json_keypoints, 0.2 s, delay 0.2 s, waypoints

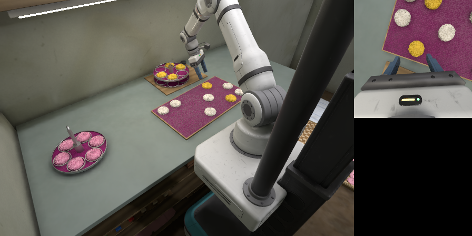R 570 -220 881, -36 -20 -91, -47 88 0, 72. Base. Camera -183 499 1469, 61 -42 -67, -60 -80 -4
{"arm": {"points": [613.3, -196.2, 990.4, 591.2, -260.4, 881.4, 548.3, -179.2, 880.9]}, "base": [0.0, 0.0, 0.000]}

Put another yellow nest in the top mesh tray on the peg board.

{"arm": {"points": [577.0, -206.0, 970.0, 548.0, -268.0, 861.3, 513.1, -183.0, 861.0]}, "base": [-0.3, 0.0, 0.000]}
